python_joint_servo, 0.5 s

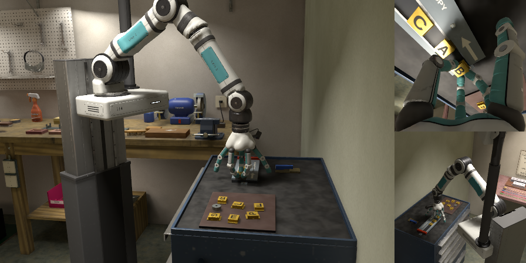R joints -13 48 98 0 34 73, 593 126 34, 0 0 -100, 50 -87 0, 22, tips 0 -19 145, 96 -31 142, 10 16 145, -10 16 145, -89 -29 145. Torso joints 888. Camera 1315 -916 475, -64 73 -22, 75 66 -3
arm.servo_j([-0.231, 0.840, 1.713, 0.001, 0.590, 1.279])
arm.gripper.move(0.022)
arm.move_thumb(0.000, -0.019, 0.145)
arm.move_index(0.096, -0.031, 0.142)
arm.move_middle(0.010, 0.016, 0.145)
arm.move_ring(-0.010, 0.016, 0.145)
arm.move_little(-0.089, -0.029, 0.145)
torso.move(0.888)

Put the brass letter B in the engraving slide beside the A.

arm.servo_j([-0.232, 0.849, 1.711, 0.000, 0.584, 1.289])
arm.gripper.move(0.007)
arm.move_thumb(0.000, 0.009, 0.124)
arm.move_index(0.093, -0.030, 0.144)
arm.move_middle(0.000, -0.009, 0.128)
arm.move_ring(0.000, -0.009, 0.129)
